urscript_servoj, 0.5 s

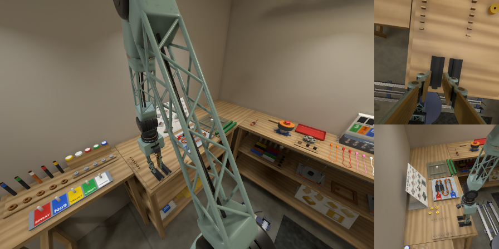R joints 11 32 132 -3 16 -7, 575 -106 87, 1 -1 -100, -2 -100 1, 32. Torso joints 158. Base. Camera 43 147 759, 60 -60 -53, -71 -71 0
servoj([0.1849, 0.5539, 2.3092, -0.0508, 0.2713, -0.1196])
rq_move(209)
set_torso([0.158])
set_base([0.000, 0.000, 0.0000])

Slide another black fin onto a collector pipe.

servoj([0.1933, 0.5647, 2.3073, -0.0043, 0.2667, -0.1704])
set_base([0.000, 0.000, 0.0001])
